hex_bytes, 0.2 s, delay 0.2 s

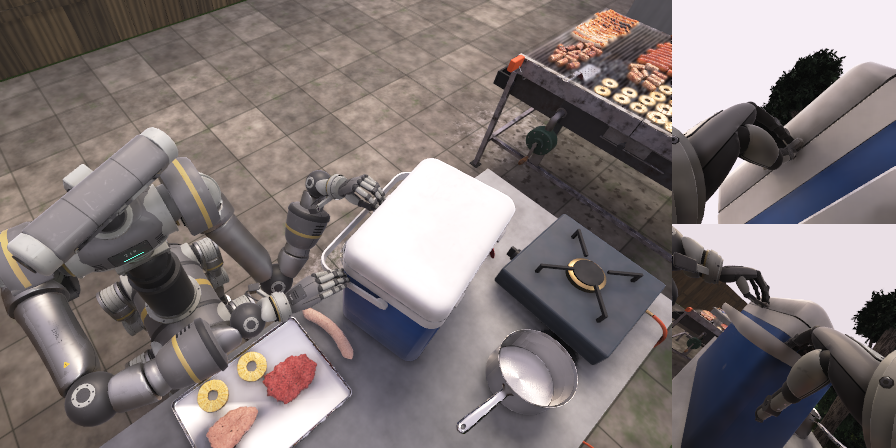R 5 842 426, 67 66 35, 58 -75 31, 81, tips 13 -11 103, 18 89 104, 3 90 105, -11 93 102, -24 88 86. L 117 750 592, 78 17 -61, -13 98 11, 3, tips 13 -31 104, 18 -47 105, 3 -47 105, -11 -47 102, -23 -43 92. Camera 1047, 2 81 58, 100 -3 0

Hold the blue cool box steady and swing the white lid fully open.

8008008008008008000008008008008008008008008008008067F17FB8008008007FD7357EB7CD8097F8FE58047F37FC7FC7F2805800800800800800800800800800
